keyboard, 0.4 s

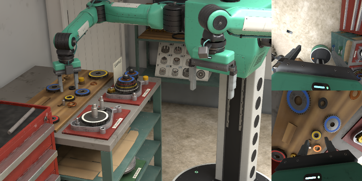R -313 764 1797, 0 100 0, 92 0 39, 56. L 202 529 1197, 0 100 0, -81 0 58, 110. Base. Camera 836, -1 40 92, 100 3 0

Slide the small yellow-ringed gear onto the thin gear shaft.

R> a3 f11 w4 e1
